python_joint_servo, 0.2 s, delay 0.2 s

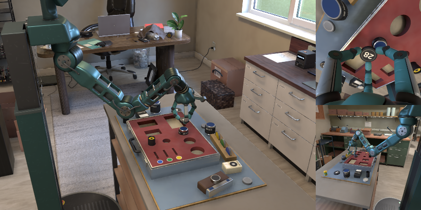R joints 26 41 93 26 -101 151, 566 -184 122, 1 0 -100, -96 -26 -1, 42, tips 0 -29 152, 26 15 152, -25 15 152. Torso joints 593. Base. Camera 15 -1437 885, 28 85 -45, 95 -32 -1
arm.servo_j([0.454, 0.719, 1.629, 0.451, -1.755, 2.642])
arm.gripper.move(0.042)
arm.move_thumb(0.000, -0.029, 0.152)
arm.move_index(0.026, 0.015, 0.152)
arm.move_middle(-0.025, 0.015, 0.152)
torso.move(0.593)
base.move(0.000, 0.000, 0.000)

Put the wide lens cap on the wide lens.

arm.servo_j([0.525, 0.697, 1.650, 0.485, -1.787, 2.599])
arm.gripper.move(0.027)
arm.move_thumb(0.000, -0.024, 0.151)
arm.move_index(0.022, 0.013, 0.151)
arm.move_middle(-0.019, 0.010, 0.150)
